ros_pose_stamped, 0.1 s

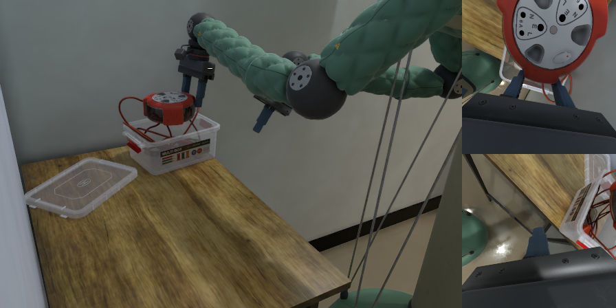R 479 -204 869, 51 35 -79, 86 -20 47, 0. L 668 -291 923, 16 14 -98, 63 -78 0, 54. Camera 657 898 1326, -8 -90 -44, -100 8 3
right_pose: {position: {x: 0.4786, y: -0.2041, z: 0.8694}, orientation: {x: 0.703, y: 0.633, z: 0.322, w: 0.044}}
right_gripper: {position: 0.0000}
left_pose: {position: {x: 0.6683, y: -0.2907, z: 0.9232}, orientation: {x: -0.937, y: -0.333, z: -0.098, w: 0.037}}
left_gripper: {position: 0.0539}

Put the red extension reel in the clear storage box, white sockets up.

right_pose: {position: {x: 0.4786, y: -0.2044, z: 0.8694}, orientation: {x: 0.703, y: 0.633, z: 0.322, w: 0.045}}
left_pose: {position: {x: 0.6649, y: -0.2948, z: 0.8992}, orientation: {x: -0.937, y: -0.333, z: -0.102, w: 0.038}}
left_gripper: {position: 0.0301}
